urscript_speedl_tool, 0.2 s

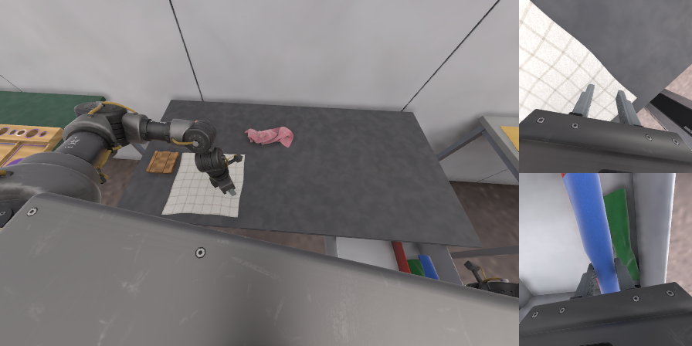R 668 784 -61, -9 100 1, 99 9 -7, 32. L -118 652 302, 17 99 -1, 44 -9 -89, 40. Base. Head 12 60. Camera 1524, 0 87 50, 100 0 0

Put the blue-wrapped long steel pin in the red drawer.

speedl(in_tool([-0.001, 0.008, 0.102, 0.08, -0.03, 0.01]), a=5) # right
rq_move(203) # right
speedl(in_tool([0.000, 0.000, 0.000, 0.00, 0.00, 0.00]), a=5) # left
rq_move(161) # left
set_base([0.000, 0.000, 0.00])
set_head([0.00, 0.00])
